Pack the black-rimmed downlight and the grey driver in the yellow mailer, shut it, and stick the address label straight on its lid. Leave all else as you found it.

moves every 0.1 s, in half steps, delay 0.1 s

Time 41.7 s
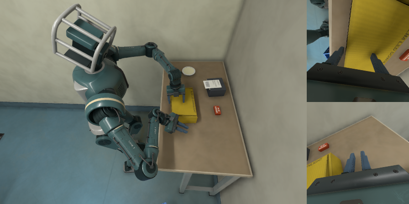C553 R542723361582552478470509405018e487691299 L530723412509599485600491498085e490670488

hold
hold
R500502500500500500500
hold
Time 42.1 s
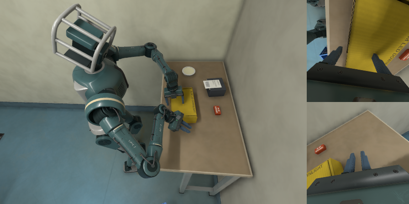C553 R545721361575561476464509407018e489690300 L529726412515598484599484498090e489671490

R511492501505504509500 L501482504
R525480502510508522500 L505448509501500502460
R533472508515506531500 L525436524502500491460
R533468514515502533500 L543452546503498479460e492462533
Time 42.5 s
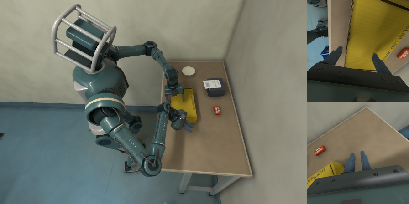C553 R549718361565572478459509409018e492688302 L531718415517597485598483498081e489667491

R530468521518498530500 L557470559504494470463e486472541
R527470524520494530500 L565478564504494468500
R525472524524492529500 L565486559506494467500
R522476527526490526500 L564492555506494467500
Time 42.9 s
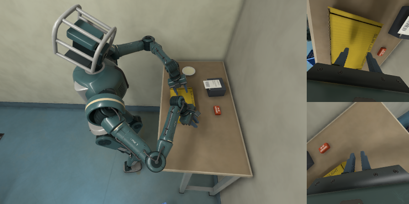C553 R555712366548587491460513409018e498685306 L544713427539592489592461501045e486663500

R518480528527488522500 L563496551506494467500
R516482529528486519500 L563500549506494467500
R513486526529486517500 L562504548506494467500
R510488522529486515500 L562508546505492465500
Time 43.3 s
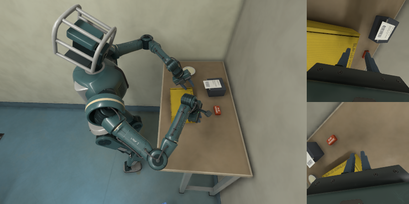C553 R559708371535593511465524410018e499684307 L556713436557582494582443502044e484664503

R509492518530486513500 L561512544505492465500
R509492516532486510500 L563518543506494467500
R505496511533486508500 L566522545508494467500e496524499
R500498506533486506500 L566528545508494467500
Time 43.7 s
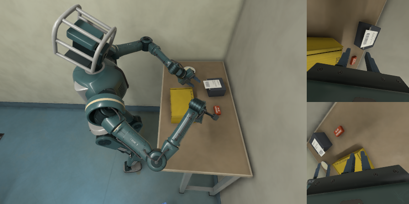C553 R560706375523589538472544415018e498686306 L571716447578563501563422502044e482671505

R491502498534486503500 L545520529504496476500
R484504494533486501500 L518510512
R472504497532482498500
R462502506530480496500
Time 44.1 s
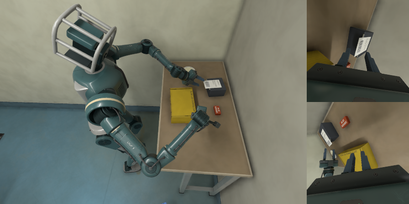C553 R558706375518579559479561424018e493688302 L577719451584555503555416502044e481674505

R471502508520486497500
R486500504
R497500503502498499500
R500500500
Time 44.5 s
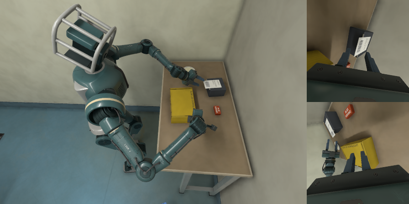C553 R553706376514571569486570430018e487691298 L577719451584555503555416502044e482674505

hold
R500500500 L502502499
L519512501
L544526501
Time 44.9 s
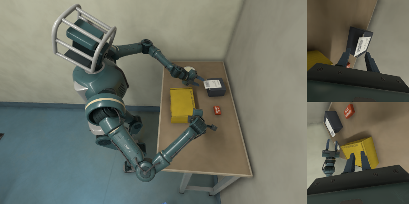C553 R553706376514571569486570430018e487691298 L578720451584555503555416502044e482674503

L553522498
L549510499
L531500500
L513498501
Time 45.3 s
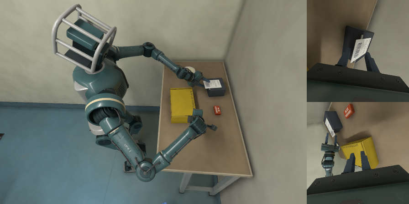C553 R553706376514571569486570430018e487691298 L588723450584555503555416502044e486676496

hold
L500500500500500500460
L500500500500500500460
L500500500500500500460
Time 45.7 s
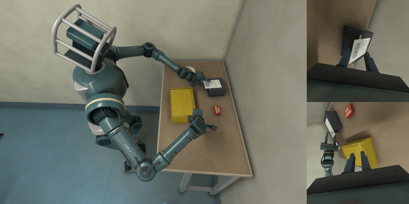C553 R553706376514571569486570430018e487691298 L588723451584555503555416502032e486676496

hold
hold
hold
hold
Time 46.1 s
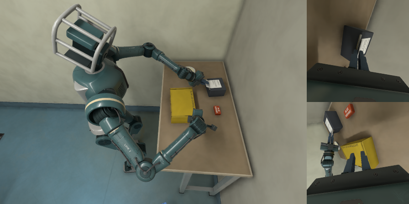C553 R553706376514571569486570430018e487691298 L589722451584554503554416502000e486675496

hold
hold
hold
R498510532 L498490501
R496520563 L498474501
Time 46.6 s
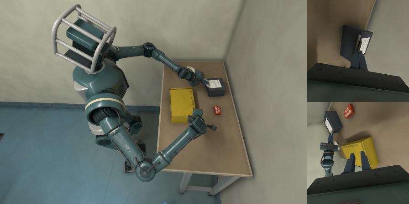C553 R553706376514571569486570430018e487691298 L589722451584554503554416502000e486676496

R496524578 L498454499
R495522576 L498444499
R495522574e523514539 L495440495e501464510
R496522569 L487440491e499464513
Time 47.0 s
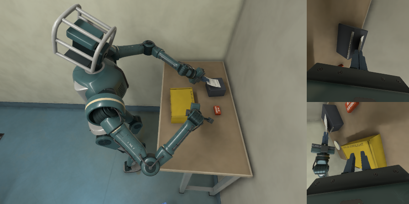C553 R552711391514571569486570430018e491696306 L588714450584555503555416502000e486671498

R497514544 L463452479501502496500e494480518
L441468464502502491500e489494522
L426482454502502491500e489500520
L420494449500502492500
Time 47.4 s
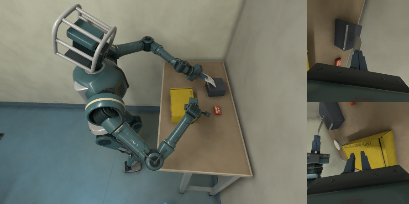C553 R552714400514571569486570430018e494698311 L579703445586551503551414501000e484667502

L417500446500504494500
L417502446
L417504446
R500500500 L419506443500502500500
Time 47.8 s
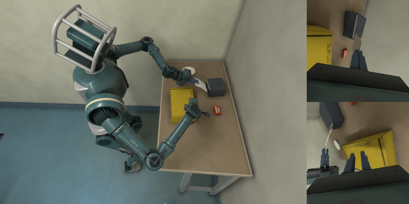C553 R552714400514571569486570430018e494698311 L561703434588548501548412500000e484670502

L420504441e514506474
L419504439501502502500
L421502436501502504500
L426502441
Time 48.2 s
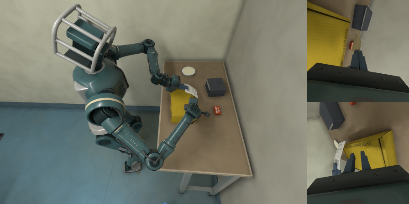C553 R552714400514571569486570430018e494698311 L543703421587548499548413499000e487672495

L455500464
L484500488501500502500
hold
hold
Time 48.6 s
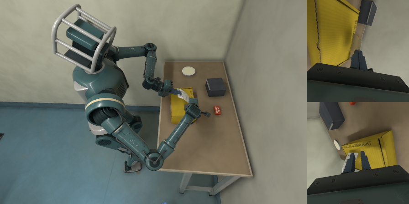C553 R552714400514571569486570430018e494698311 L535703415587550499550413499000e489673491

L502500499
hold
hold
L502500499
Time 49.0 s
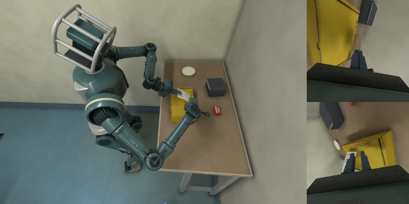C553 R552714400514571569486570430018e494698311 L535703415587550499550413499000e489673491

hold
hold
hold
L498526501
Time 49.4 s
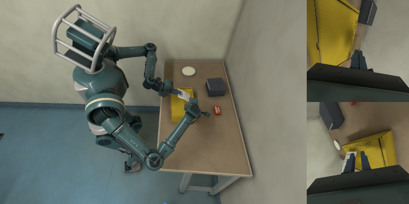C553 R552714400514571569486570430018e494698311 L536703415587550499550413499000e489673491

R500500506 L496552501
R498506540 L488560501
R497514575 L480554501
R496522586 L480550501e494522500
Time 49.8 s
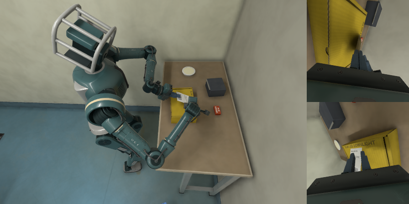C553 R551715406514571569486571430018e495698313 L534713415587550499550413499000e488678491

R497524573 L484546500e496518499
R499530544 L491528498
R501534518 L496510499500500500512
R499524504
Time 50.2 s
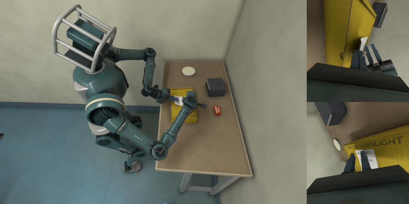C553 R551720419514571569486570430018e499702324 L531721415587550499550413499000e486682490

hold
hold
hold
hold
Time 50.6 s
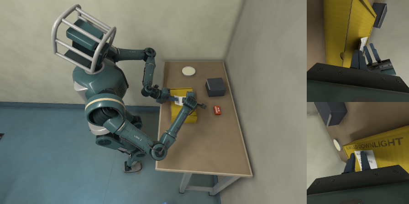C553 R551721419514570570487571431017e498702324 L531721415587550499550413499006e486682490

hold
L502500501
L499498502
L478492502
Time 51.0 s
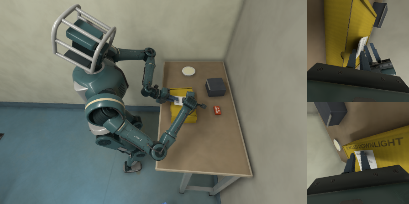C553 R551721419514570570487571431017e498702324 L530720415587550499550413499012e486682490

L463486500501504502500
L485484500501514510500
L520484499502524516500
L543488499503530518500
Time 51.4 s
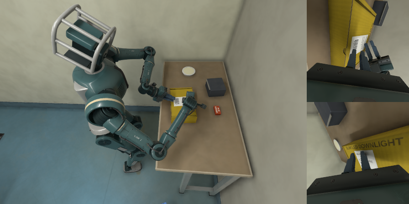C553 R551721419514570570487571431017e498703324 L528717415583555491555417493012e486679495

L551494497503532520500
L555502496503532520500e496454530
L557510495503532520500
L551518499504526515500
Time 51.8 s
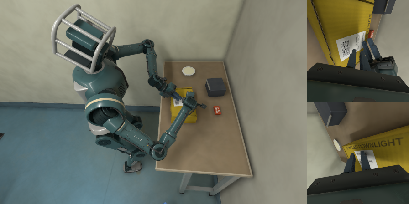C553 R551721419514570570487571431017e498702324 L539718414570567476563426477012e485670500

L537522498503520512500
L512524499
L490518501
L473512501
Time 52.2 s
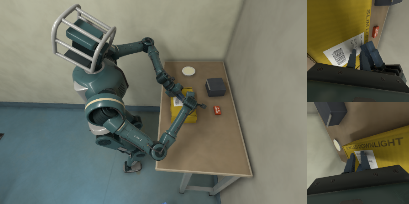C553 R551721419514570570487571431017e498702324 L542722414564571471564429470012e485669501

L467506501
L465506501
L463506502
L463506502
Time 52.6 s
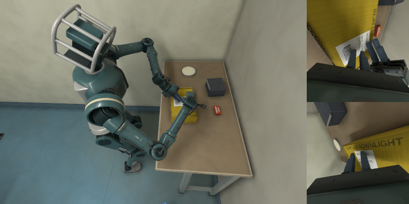C553 R551721419514570570487571431017e498702324 L536722414565570471563429470011e483671503

L465506501
L477504500
L490504501
hold
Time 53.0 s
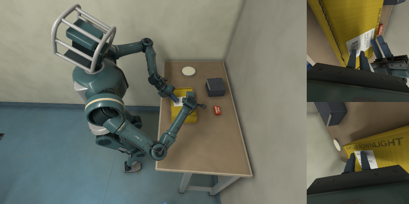C553 R551721419515570570487571431017e498702324 L531722414565570471564429470011e483671504

hold
R498482492 L498476501
R496452478499500502540 L495446503501500502540e503458510
R495426458500500500540 L491424513500500500540
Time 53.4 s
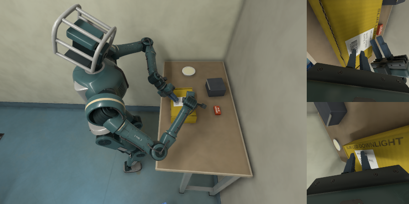C553 R551716417514571569486570430020e499700323 L530717414564571471564429470012e483668504

R490424439500500500539 L487420520500500500540
R488426431 L486420526500500500540
R489434435 L486424526500502500540
R491458459 L490452517500502500540
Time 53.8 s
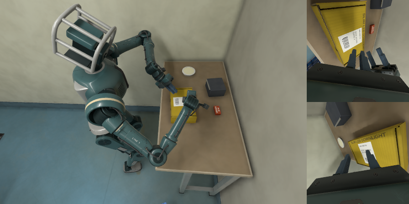C553 R549701403514571569486570430056e498694313 L528700419564571470564429470018e480657510

L496484507500500500540
L501502502500498500533
L502502499
R500500500 L499500498500500500500
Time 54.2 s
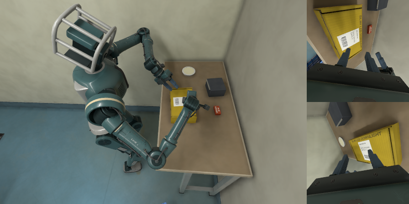C553 R548699401514571569486570430059e498693311 L527698420564571471564429470049e479656511

L500500500
hold
hold
hold
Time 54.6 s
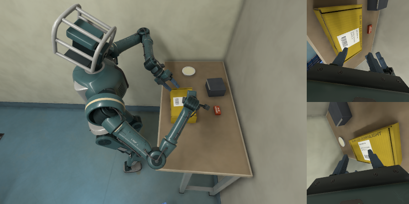C553 R548699401514571569486570430059e498693311 L527698420564571471564429470060e479656511

hold
hold
hold
hold
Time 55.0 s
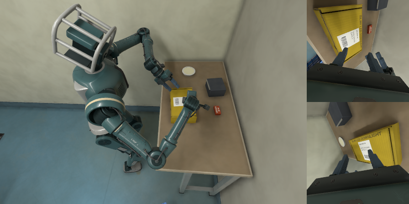C553 R548699401514571569486570430059e498693311 L527698420564571471564429470060e479656511

hold
hold
hold
hold
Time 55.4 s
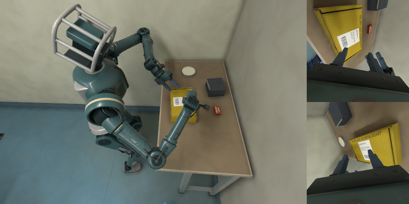C553 R548699401514571569486570430059e498693311 L527698420564571471564429470060e479656511

done
